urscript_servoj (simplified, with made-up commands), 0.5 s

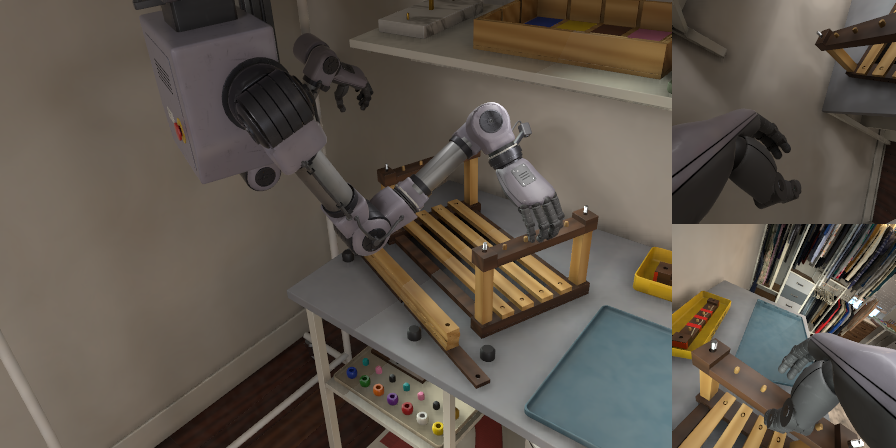R joints 21 -8 100 -47 -105 72, 501 -330 222, 15 0 -99, 6 -100 1, 52, tips 15 13 125, 24 80 126, 5 80 126, -14 80 122, -35 81 110. L joints 8 5 137 -6 -104 -21, 428 335 273, 8 37 -93, -98 20 0, 39, tips 15 -20 124, 23 -73 126, 5 -74 125, -13 -73 121, -34 -74 110. Torso joints 689. Base. Camera -237 -1129 924, 31 79 -54, 90 -42 -11
right: servoj([0.3722, -0.1412, 1.7423, -0.8229, -1.8284, 1.2590])
right: rq_move(116)
right: set_thumb([0.015, 0.013, 0.125])
right: set_index([0.024, 0.080, 0.126])
right: set_middle([0.005, 0.080, 0.126])
right: set_ring([-0.014, 0.080, 0.122])
right: set_little([-0.035, 0.081, 0.110])
left: servoj([0.1386, 0.0919, 2.3887, -0.1029, -1.8115, -0.3684])
left: rq_move(153)
left: set_thumb([0.015, -0.020, 0.124])
left: set_index([0.023, -0.073, 0.126])
left: set_middle([0.005, -0.074, 0.125])
left: set_ring([-0.013, -0.073, 0.121])
left: set_little([-0.034, -0.074, 0.110])
set_torso([0.689])
set_base([0.000, 0.000, 0.0000])

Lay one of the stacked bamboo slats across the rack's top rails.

right: servoj([0.3969, -0.1416, 1.7558, -0.8311, -1.8570, 1.2314])
right: rq_move(115)
right: set_index([0.024, 0.081, 0.126])
left: rq_move(151)
left: set_index([0.022, -0.074, 0.125])
left: set_ring([-0.013, -0.074, 0.121])
